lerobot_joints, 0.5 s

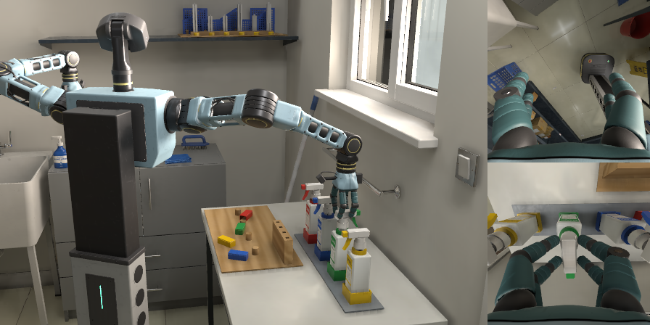R joints 62 122 -96 79 -68 65 103, 124 -709 231, 0 1 -100, 89 47 0, 24, tips 18 -20 130, 19 20 131, -19 21 131, -19 -19 130. L joints 29 111 -13 117 114 -96 111, 341 409 436, 0 0 -100, 0 -100 0, 112, tips 19 66 131, 19 -66 131, -19 -66 131, -19 66 131. Torso joints 830. Base. Camera -1424 -888 840, 91 30 -28, 31 -95 0
{"right_j1.pos": 61.8, "right_j2.pos": 122.4, "right_j3.pos": -95.9, "right_j4.pos": 79.3, "right_j5.pos": -67.7, "right_j6.pos": 64.6, "right_j7.pos": 103.3, "right_grip.pos": 22, "right_thumb_x.pos": 18.4, "right_thumb_y.pos": -20.2, "right_thumb_z.pos": 130.4, "right_index_x.pos": 18.6, "right_index_y.pos": 20.1, "right_index_z.pos": 130.6, "right_middle_x.pos": -18.6, "right_middle_y.pos": 21.2, "right_middle_z.pos": 130.5, "right_ring_x.pos": -18.6, "right_ring_y.pos": -18.8, "right_ring_z.pos": 130.4, "left_j1.pos": 28.6, "left_j2.pos": 111.2, "left_j3.pos": -13.1, "left_j4.pos": 117.4, "left_j5.pos": 114.4, "left_j6.pos": -96.0, "left_j7.pos": 111.0, "left_grip.pos": 100, "left_thumb_x.pos": 18.6, "left_thumb_y.pos": 66.1, "left_thumb_z.pos": 131.0, "left_index_x.pos": 18.6, "left_index_y.pos": -66.1, "left_index_z.pos": 131.0, "left_middle_x.pos": -18.6, "left_middle_y.pos": -66.1, "left_middle_z.pos": 131.0, "left_ring_x.pos": -18.6, "left_ring_y.pos": 66.1, "left_ring_z.pos": 131.0, "t1.pos": 830.2, "forward.pos": 0.0, "left.pos": 0.0, "turn_left.pos": 0.0}

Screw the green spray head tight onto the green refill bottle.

{"right_j1.pos": 61.5, "right_j2.pos": 123.8, "right_j3.pos": -93.7, "right_j4.pos": 80.6, "right_j5.pos": -68.5, "right_j6.pos": 66.3, "right_j7.pos": 99.0, "right_grip.pos": 28, "right_thumb_x.pos": 18.4, "right_thumb_y.pos": -24.0, "right_thumb_z.pos": 130.5, "right_index_x.pos": 18.6, "right_index_y.pos": 23.3, "right_index_z.pos": 130.6, "right_middle_x.pos": -18.6, "right_middle_y.pos": 23.7, "right_middle_z.pos": 130.5, "right_ring_x.pos": -18.6, "right_ring_y.pos": -23.0, "right_ring_z.pos": 130.4, "left_j1.pos": 28.6, "left_j2.pos": 111.2, "left_j3.pos": -13.2, "left_j4.pos": 117.4, "left_j5.pos": 114.4, "left_j6.pos": -96.0, "left_j7.pos": 111.0, "left_grip.pos": 100, "left_thumb_x.pos": 18.6, "left_thumb_y.pos": 66.1, "left_thumb_z.pos": 131.0, "left_index_x.pos": 18.6, "left_index_y.pos": -66.1, "left_index_z.pos": 131.0, "left_middle_x.pos": -18.6, "left_middle_y.pos": -66.1, "left_middle_z.pos": 131.0, "left_ring_x.pos": -18.6, "left_ring_y.pos": 66.1, "left_ring_z.pos": 131.0, "t1.pos": 830.2, "forward.pos": 0.0, "left.pos": 0.0, "turn_left.pos": 0.0}
